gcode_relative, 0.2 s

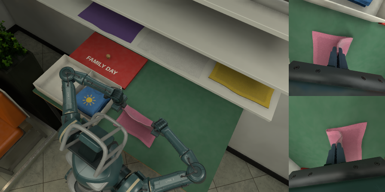R 423 -75 130, 20 19 -96, -96 -18 -23, 3. L 375 194 128, 13 2 -99, 97 18 13, 3. Base. Camera -39 -295 1420, 40 29 -87, 67 -74 5

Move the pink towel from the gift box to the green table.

T1 G91 G1 X-17.1 Y-2.5 Z-16.8 A0.2 B-1.0 C0.0 S0.0
T2 G91 G1 X-16.7 Y-3.2 Z-16.3 A0.5 B-0.1 C0.0 S0.2
